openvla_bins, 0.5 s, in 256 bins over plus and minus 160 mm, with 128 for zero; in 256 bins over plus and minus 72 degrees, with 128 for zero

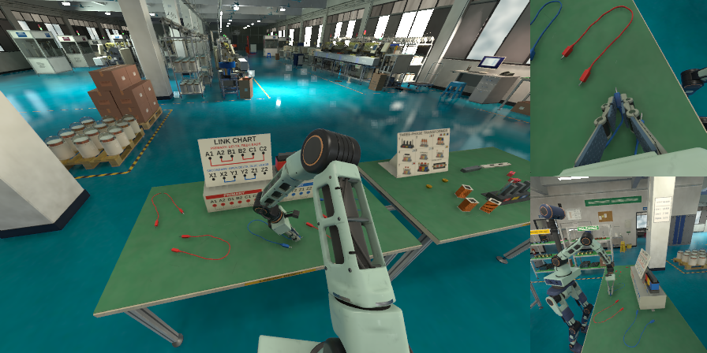R 140 275 818, 53 63 57, 13 61 -78, 12. Base. Camera 751, 0 -79 -61

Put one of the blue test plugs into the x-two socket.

116 79 132 128 95 102 1 128 128 128
